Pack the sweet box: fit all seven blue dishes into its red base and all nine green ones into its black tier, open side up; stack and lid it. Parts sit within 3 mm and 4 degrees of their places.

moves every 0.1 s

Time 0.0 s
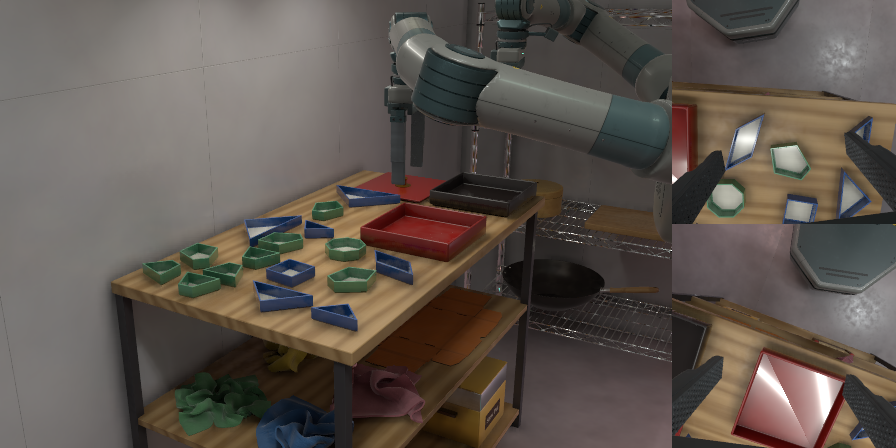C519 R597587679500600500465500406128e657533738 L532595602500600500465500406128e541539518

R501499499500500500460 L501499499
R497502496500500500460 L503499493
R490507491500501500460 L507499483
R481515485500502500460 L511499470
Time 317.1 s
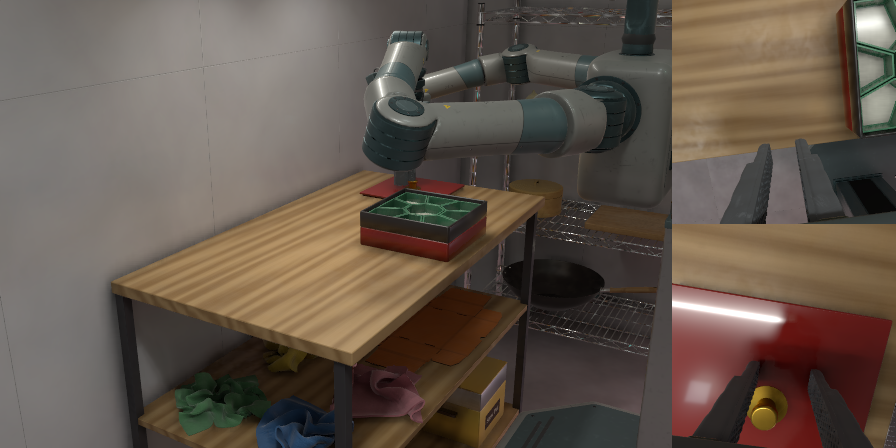C519 R548654795500600500553500585037e631565789 L533605624500600500553500585026e523562543

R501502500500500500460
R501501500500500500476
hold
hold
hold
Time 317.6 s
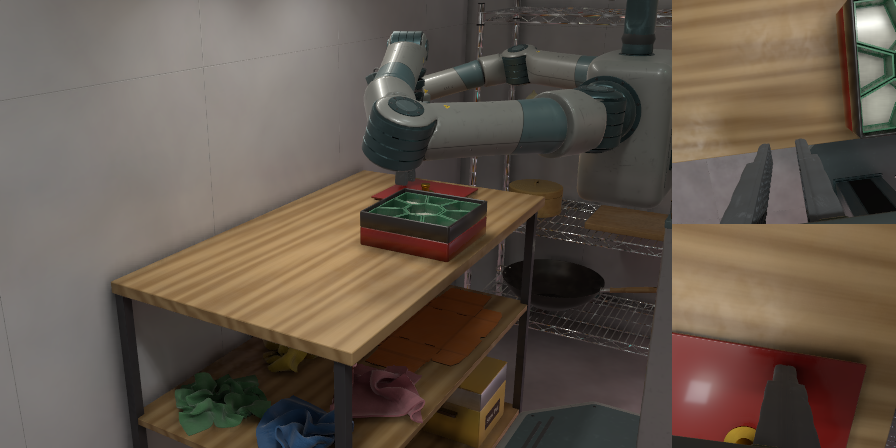C519 R548655795500600500553500585000e631566789 L533605624500600500553500585026e523562543

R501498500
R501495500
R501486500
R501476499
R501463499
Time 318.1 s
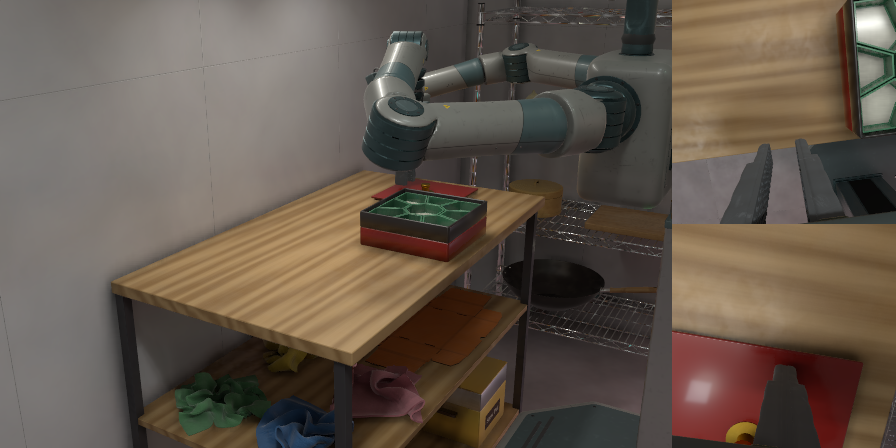C519 R548651795500600500553500585000e632564789 L533605624500600500553500585026e523562543

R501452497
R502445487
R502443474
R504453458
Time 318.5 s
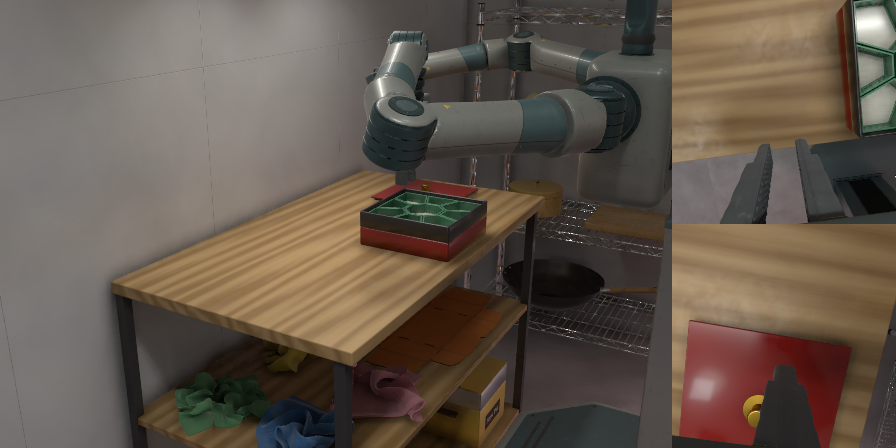C519 R548635792499600500553500585000e634556790 L533605624500600500553500585026e523562543

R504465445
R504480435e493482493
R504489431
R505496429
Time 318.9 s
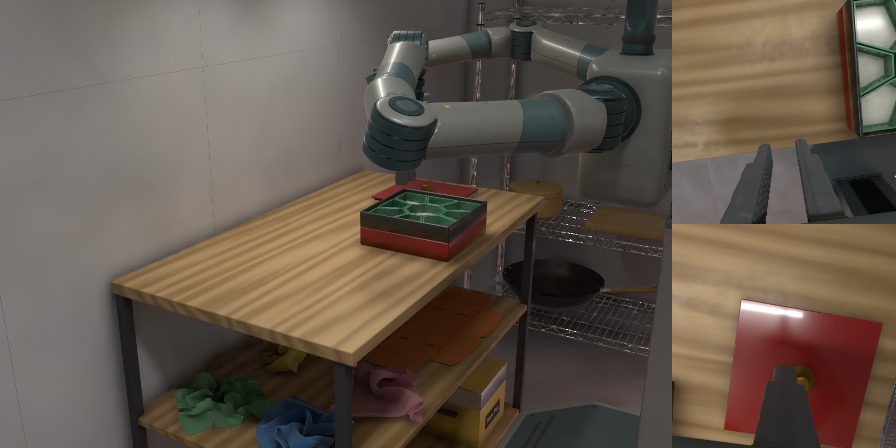C519 R549626772499600501553500585000e633548788 L533605624500600500553500585026e523562543

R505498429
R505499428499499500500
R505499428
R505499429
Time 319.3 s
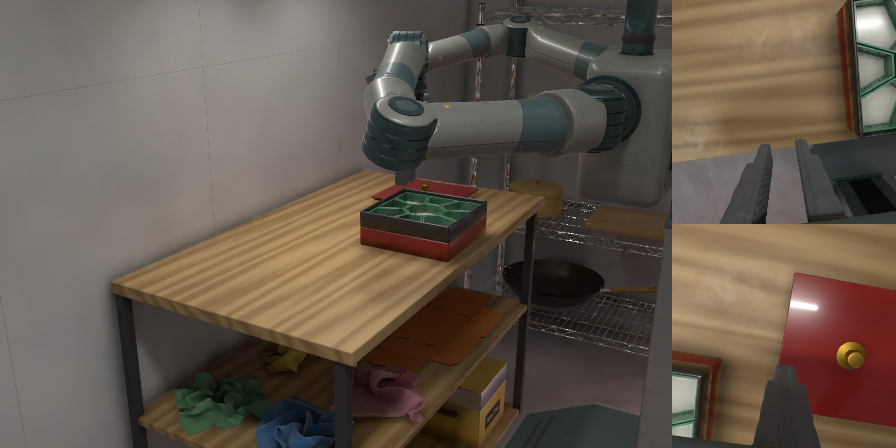C519 R549626748499600501553500585000e627546784 L533605624500600500553500585026e523562543

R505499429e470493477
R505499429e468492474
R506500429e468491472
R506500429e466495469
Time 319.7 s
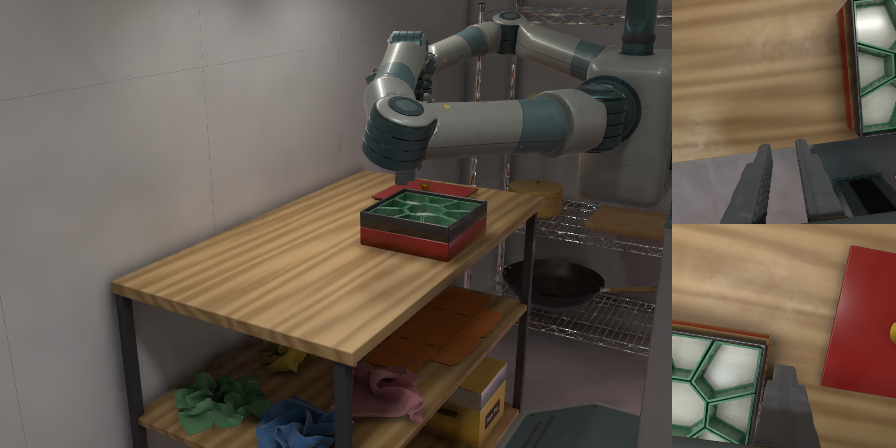C519 R550626725499600501553500585000e617543776 L533605624500600500553500585026e523561543

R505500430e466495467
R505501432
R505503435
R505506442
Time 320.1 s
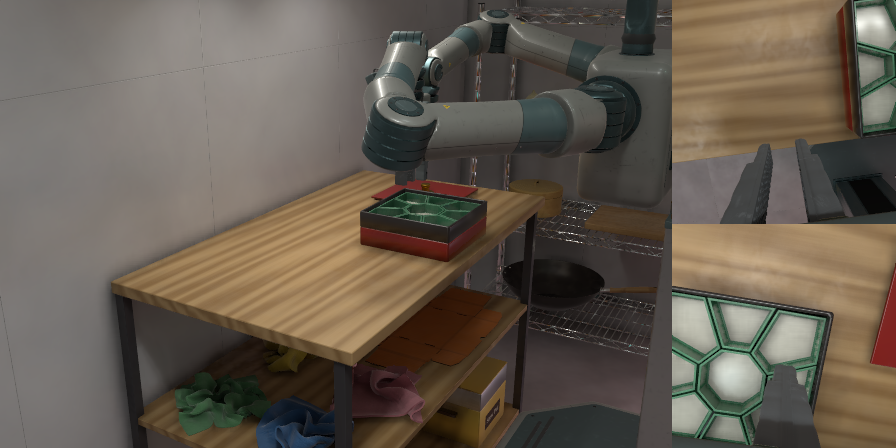C519 R551627702499600501553500585000e606541765 L533605624500600500553500585026e523562543

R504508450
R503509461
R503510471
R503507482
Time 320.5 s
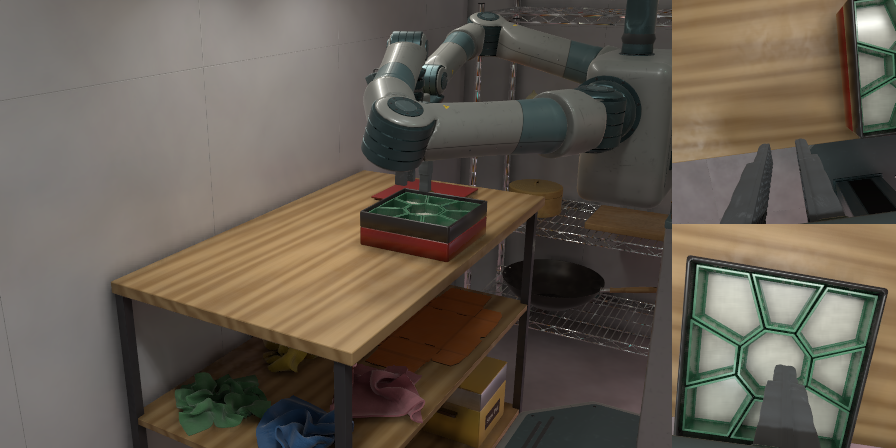C519 R552630687499600501553500585000e598542756 L533605624500600500553500585026e523562543

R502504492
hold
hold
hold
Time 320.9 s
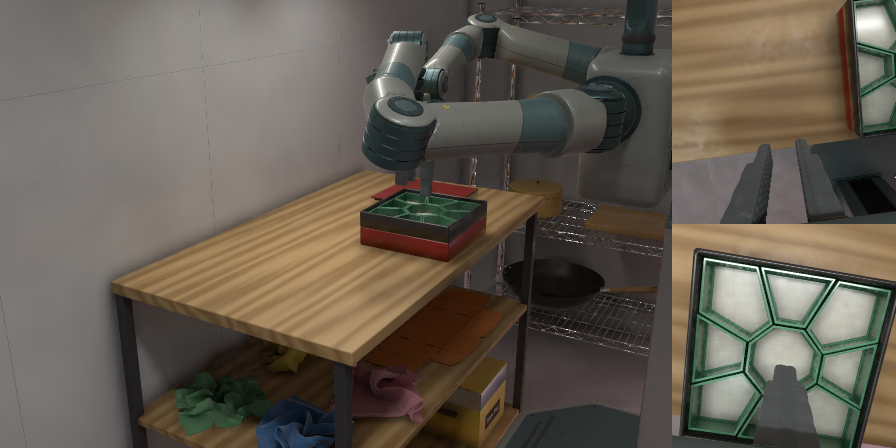C519 R552631685499600500553500585000e597543755 L533605624500600500553500585026e523562543

R502500511500500500540
R504501522500500500540
R506503537500500500540
R507503548500500500528
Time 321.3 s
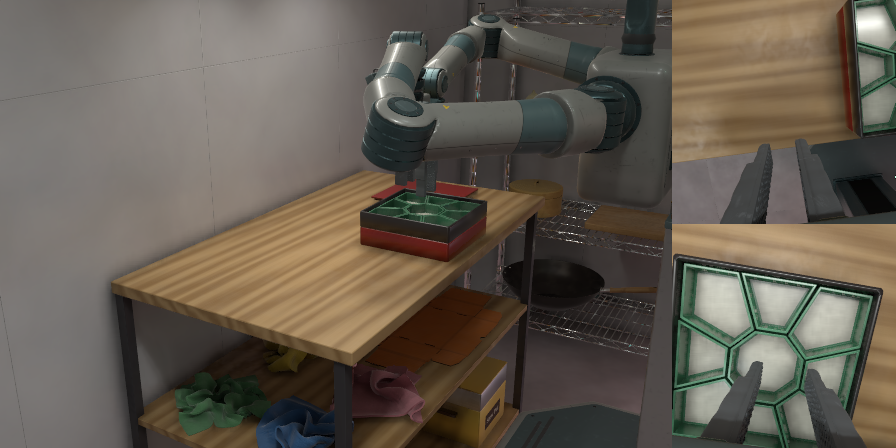C519 R553632693499600500552500585060e600543759 L533605624500600500553500585026e523562543

R507504557
R508504562
R509505565
R509505567e538505536
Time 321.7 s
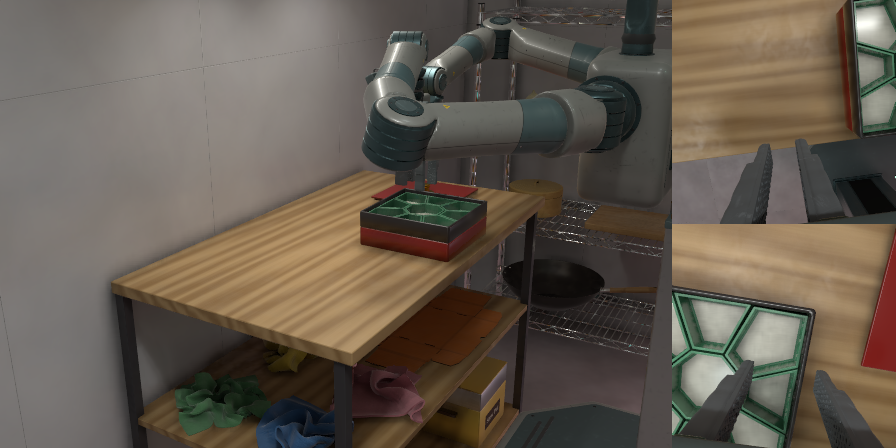C519 R555633713499600500552500585064e611546772 L533605624500600500553500585026e523562543

R509506567
R509505567
R509505567
R508505568
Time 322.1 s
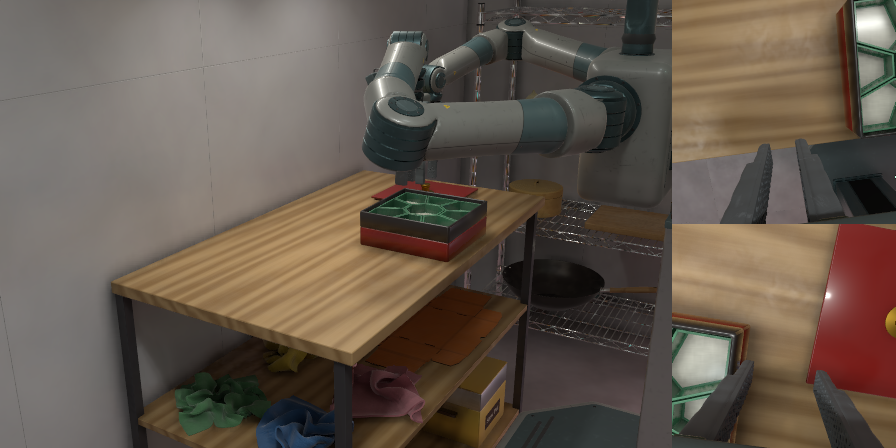C519 R558635735499600500552500585064e624548783 L533605624500600500553500585026e523562543

R508505567
R508506567
R509505564e530507517
R508505561e526506514
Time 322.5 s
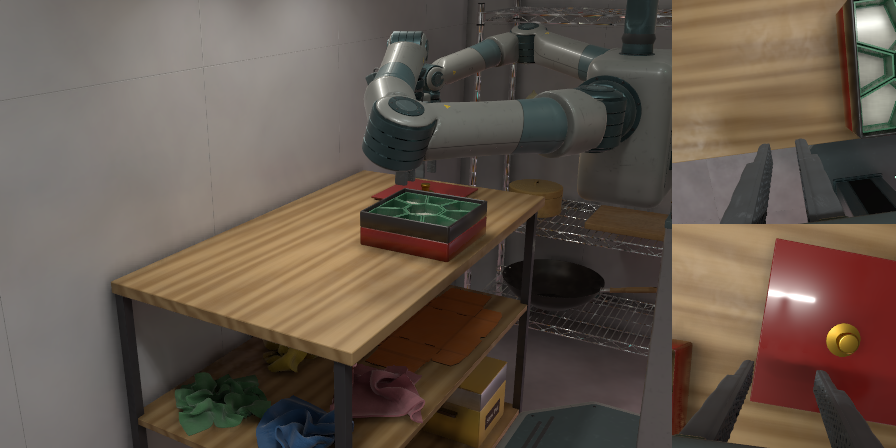C519 R561637757500600500552500585064e636551790 L533605624500600500553500585026e523562543

R507504555e522505511
R506503547
R505502538
R505502529
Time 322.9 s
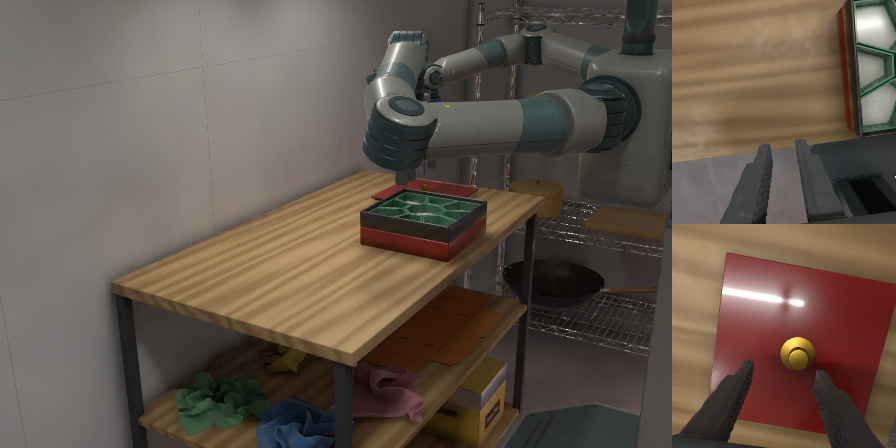C519 R562639773500600500552500585064e643553794 L533605624500600500553500585026e523562543

R503501518
R502500509
hold
hold
hold
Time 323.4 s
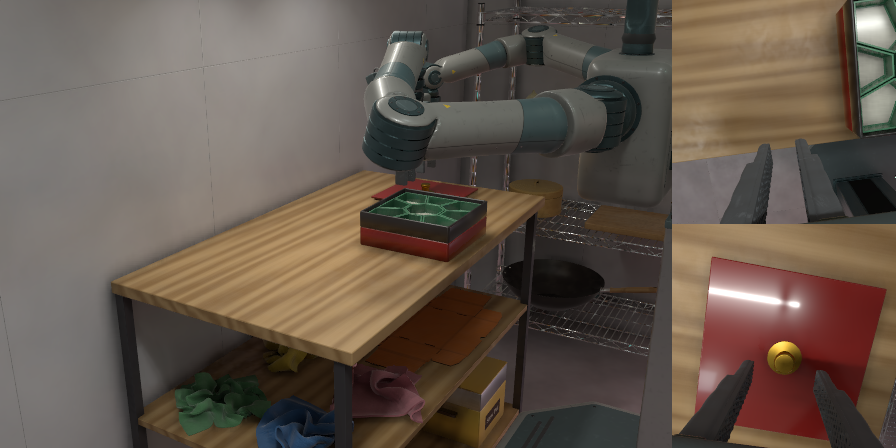C519 R563639776500600500552500585064e645553794 L533605624500600500553500585026e523562543

R502512501
R502526501
R502535501
R501535501500499500500
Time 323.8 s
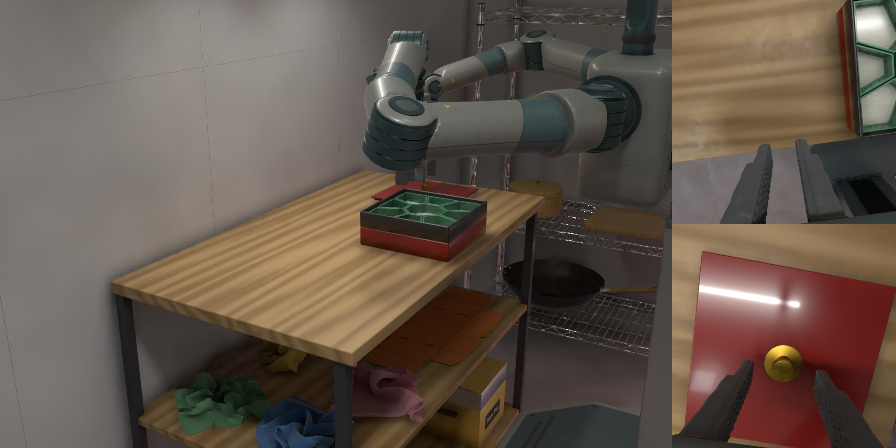C519 R563647776500600500552500585064e644557795 L533605624500600500553500585026e523562543

R501528500
R501520500
R501511500
R501506500500500500460
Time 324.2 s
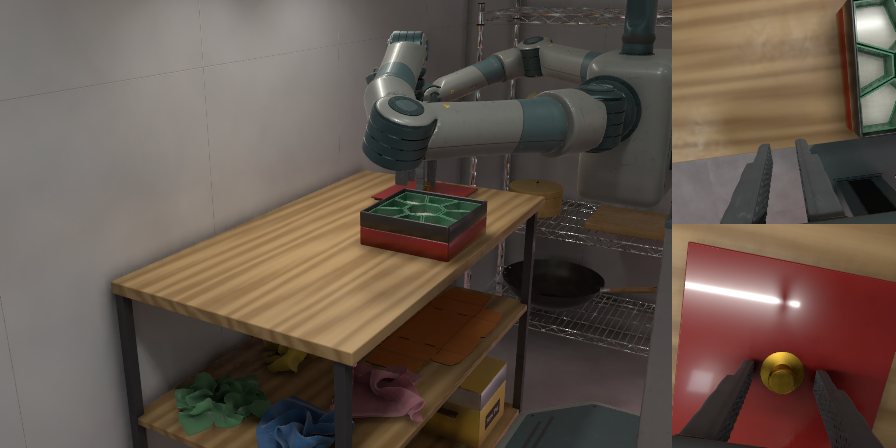C519 R563654777500600500552500586064e643561794 L533605624500600500553500585026e523562543

R501503499500501500460
R501502499500500500460
R501501500500500500468
R501501500
hold
